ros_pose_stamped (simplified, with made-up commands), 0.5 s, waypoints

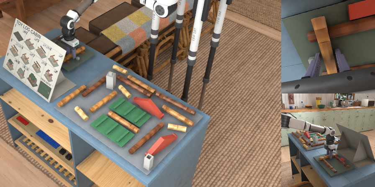R 656 -345 32, -1 2 -100, 5 -100 -2, 37. Base. Camera 1653 1036 1360, -55 -46 -70, -67 74 5
pose: {position: {x: 0.6556, y: -0.3447, z: 0.0322}, orientation: {x: -1.000, y: -0.026, z: 0.003, w: 0.008}}
gripper: {position: 0.0367}
base: {forward: 0.0000, left: 0.0000, turn_left: 0.000}

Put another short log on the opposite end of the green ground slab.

pose: {position: {x: 0.6547, y: -0.3085, z: 0.0829}, orientation: {x: -1.000, y: -0.026, z: 0.003, w: 0.008}}
gripper: {position: 0.0397}
base: {forward: 0.0000, left: -0.0001, turn_left: 0.000}
